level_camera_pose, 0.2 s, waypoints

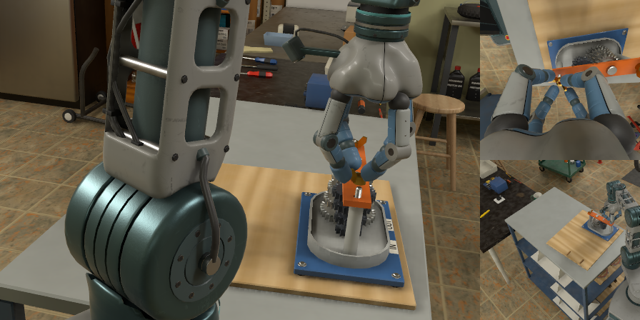R 163 277 654, 0 100 0, 88 0 48, 33, tips 0 -25 157, 14 0 152, 0 27 157, -15 0 153. Base. Camera 436, 2 39 92, 100 -5 0
R541569413500600500588500548033t500500500i500500500m500500500r500500500 B500500500

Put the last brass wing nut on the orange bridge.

R541570413500600500588500548018t500508497m500488495
